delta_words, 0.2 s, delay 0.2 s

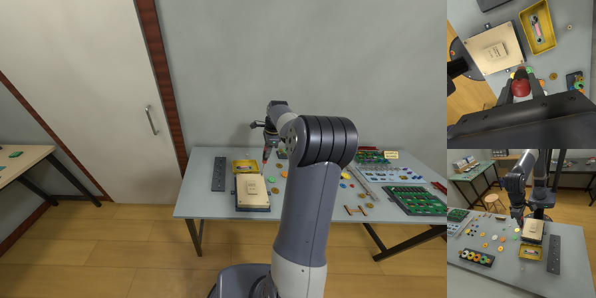R 212 481 550, 0 100 1, 6 -1 100, 32. Base. Camera 1505, 0 64 77, 100 0 0

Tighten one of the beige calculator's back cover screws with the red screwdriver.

R right 1 down 4 away 2 cw 53 close 9
